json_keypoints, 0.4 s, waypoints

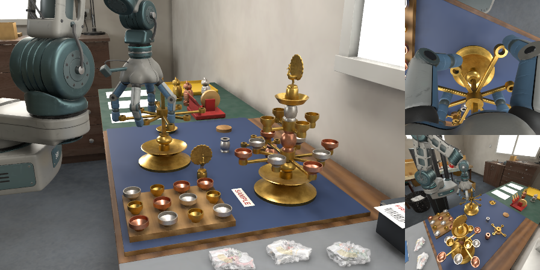R 388 139 160, 0 1 -100, 42 91 1, 90, tips 0 -36 156, 78 0 158, 0 73 158, -73 0 158. Base. Camera 270 -872 460, 25 91 -33, 96 -27 0
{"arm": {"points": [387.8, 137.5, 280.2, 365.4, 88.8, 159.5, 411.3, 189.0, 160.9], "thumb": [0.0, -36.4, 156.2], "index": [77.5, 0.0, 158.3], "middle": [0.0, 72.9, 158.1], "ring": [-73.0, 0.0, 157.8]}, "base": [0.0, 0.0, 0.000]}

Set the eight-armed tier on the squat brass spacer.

{"arm": {"points": [386.6, 137.0, 234.5, 368.9, 95.6, 113.4, 408.8, 182.6, 115.7], "thumb": [0.0, -22.4, 152.2], "index": [45.7, 1.0, 159.3], "middle": [-3.0, 42.9, 157.1], "ring": [-39.9, 1.0, 156.8]}, "base": [0.1, 0.0, 0.000]}
